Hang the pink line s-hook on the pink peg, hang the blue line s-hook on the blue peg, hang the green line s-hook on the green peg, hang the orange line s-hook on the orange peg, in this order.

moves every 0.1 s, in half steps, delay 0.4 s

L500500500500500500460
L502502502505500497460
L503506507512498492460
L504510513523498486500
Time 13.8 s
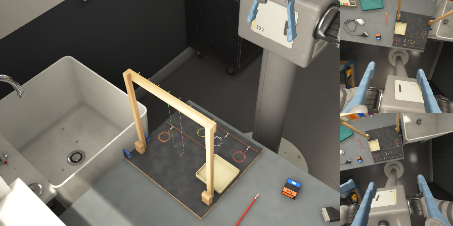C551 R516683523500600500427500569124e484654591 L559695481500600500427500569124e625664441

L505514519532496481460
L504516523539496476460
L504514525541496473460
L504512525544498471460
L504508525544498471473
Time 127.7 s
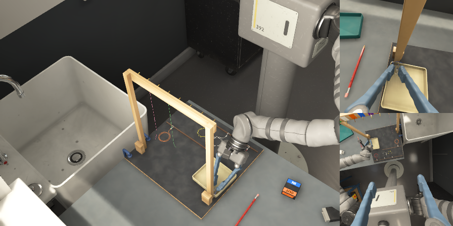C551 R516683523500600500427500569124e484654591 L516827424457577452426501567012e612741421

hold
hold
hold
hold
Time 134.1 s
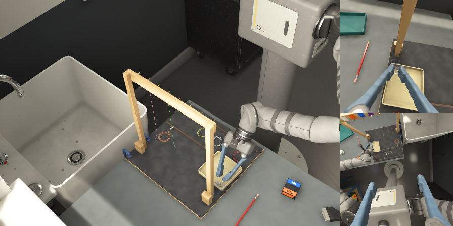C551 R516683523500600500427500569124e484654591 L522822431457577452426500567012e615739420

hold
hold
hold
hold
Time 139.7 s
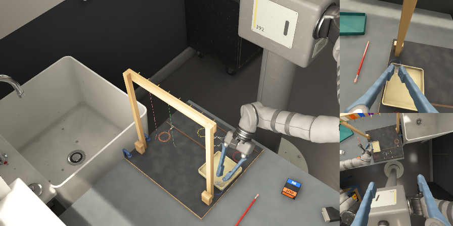C551 R516683523500600500427500569124e484654591 L522822431457577452426500567012e615739420

hold
hold
hold
hold
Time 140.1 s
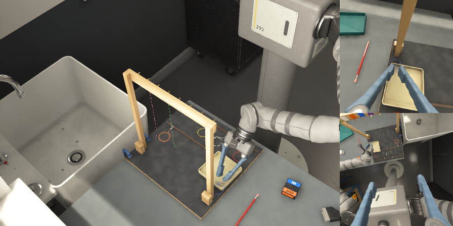C551 R516683523500600500427500569124e484654591 L522822431457577452426500567012e615739420

hold
hold
hold
hold
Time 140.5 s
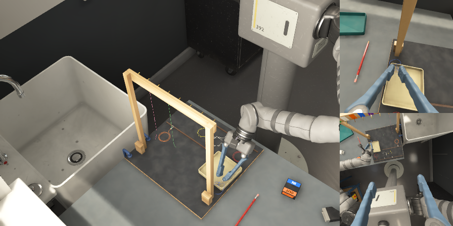C551 R516683523500600500427500569124e484654591 L522822431457577452426500567012e615739420

hold
hold
hold
hold
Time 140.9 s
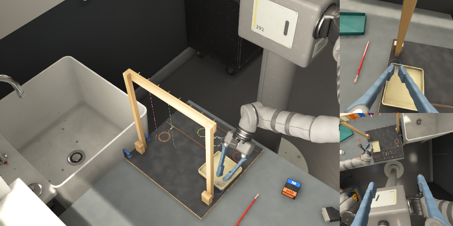C551 R516683523500600500427500569124e484654591 L522822431457577452426500567012e615739420

hold
hold
hold
hold
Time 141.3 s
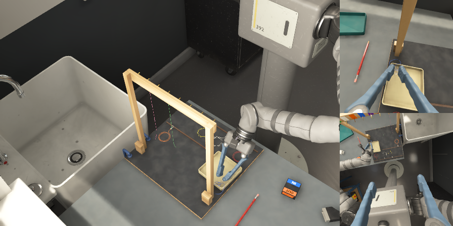C551 R516683523500600500427500569124e484654591 L522822431457577452426500567012e615739420

hold
hold
hold
hold
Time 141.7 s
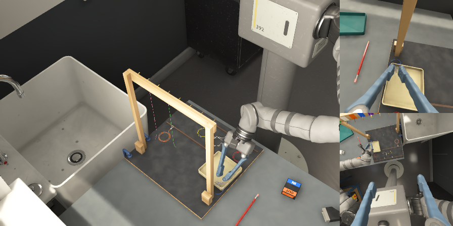C551 R516683523500600500427500569124e484654591 L522822431457577452426500567012e615739420

hold
hold
L498500489505500497504
L494500477507500493500
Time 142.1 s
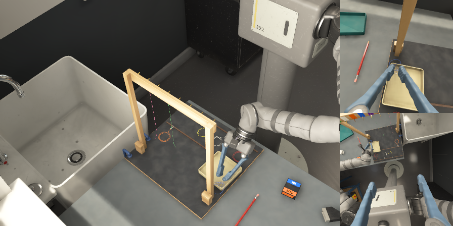C551 R516683523500600500427500569124e484654591 L522822431457577452426500567012e615739420

L490498466512500492500
L488498463512500490500
L488498461514500490500
L488500461514500488500
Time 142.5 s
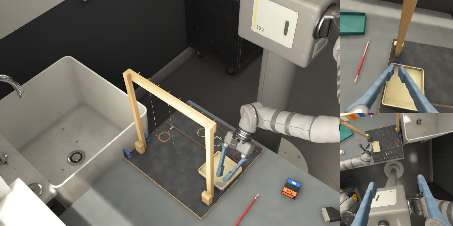C551 R516683523500600500427500569124e484654591 L522822430458578453426500567012e615739420

L488500463512500490500
L491500470510500490500
L493500481507500493500
hold
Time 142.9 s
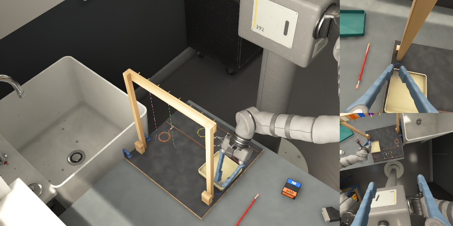C551 R516683523500600500427500569124e484654591 L520822424463583459426500567016e615735420

L499500496
hold
hold
hold
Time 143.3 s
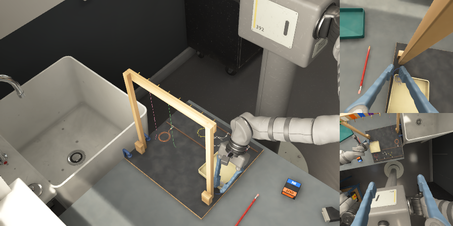C551 R516683523500600500427500569124e484654591 L519822420467587463426500567016e614734420

hold
hold
hold
hold
